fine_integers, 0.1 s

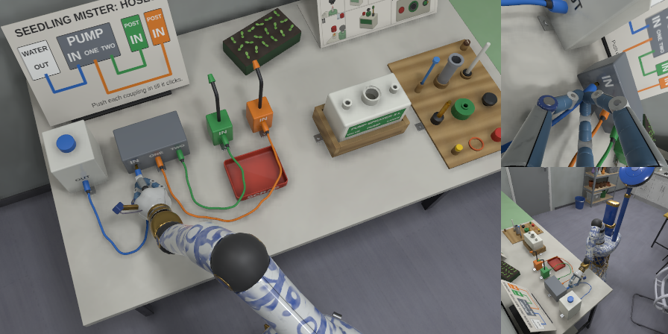R 719 111 52, 86 -6 -51, 19 -89 43, 1, tips 0 -9 147, 4 2 144, -9 7 147. Base. Camera 175 170 1242, 32 -25 -91, -58 -81 2
71928,11119,5165,24431,5501,13630,81,0,-950,14680,398,244,14404,-880,667,14687,0,0,0

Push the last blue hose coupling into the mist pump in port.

71675,11232,5236,24428,5497,13634,0,0,-473,14466,361,184,14393,-388,266,14371,-17,3,4
